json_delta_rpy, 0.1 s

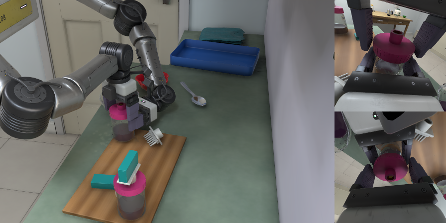R 431 -93 108, 1 0 -100, 87 -49 1, 83. L 434 -89 70, -51 -86 0, -86 51 1, 66. Base. Camera 745 -1005 690, -16 84 -53, 98 18 -1

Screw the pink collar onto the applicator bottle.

{"right": {"position": {"x": 0.0, "y": 0.0, "z": 3.0}, "rotation": {"roll": 0.0, "pitch": 0.0, "yaw": 1.0}}, "left": {"grip": 0.66}}
